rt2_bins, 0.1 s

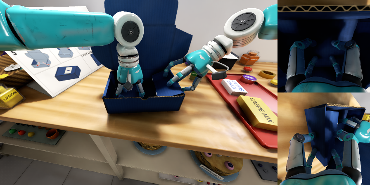R 453 -123 62, -3 66 -75, 69 56 46, 59, tips 0 -34 124, 39 0 124, 0 38 124, -36 0 124. L 442 28 14, 0 0 -100, -74 68 0, 55, tips 0 35 122, 33 0 122, 0 -33 121, -33 0 121. Base. Head 0 41. Camera 158 -1 273, 75 0 -66, 0 -100 0

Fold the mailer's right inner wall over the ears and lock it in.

0 128 128 126 120 128 128 159 128 130 128 125 128 128 128 125 128 131 128 128 128 128 128 128 128 128 133 128 128 128 128 128 128 128 128 128 128 128 128 128 128 128 128 128
